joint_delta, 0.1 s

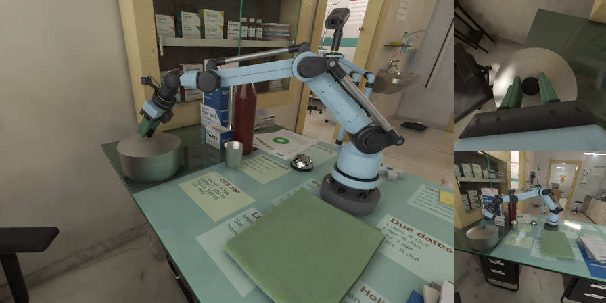R joints 4 49 101 -8 55 -165, 653 -66 152, 57 -16 -81, -27 -96 0, 35. Camera 310 598 428, 10 -89 -45, -99 -12 3

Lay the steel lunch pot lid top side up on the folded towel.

R500498492500500500465
